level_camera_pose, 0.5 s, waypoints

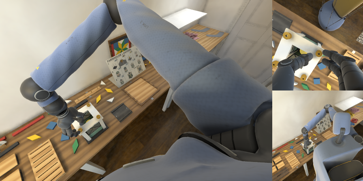R -346 665 263, 0 100 1, -33 1 -95, 28, tips 0 -26 176, 15 24 178, -15 24 177. Base. Camera 897, 0 77 64, 100 0 0
R413666316500600501467501405028t500500500i500500500m500500500 B500500500

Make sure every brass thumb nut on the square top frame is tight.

R413667316501600501468501405028
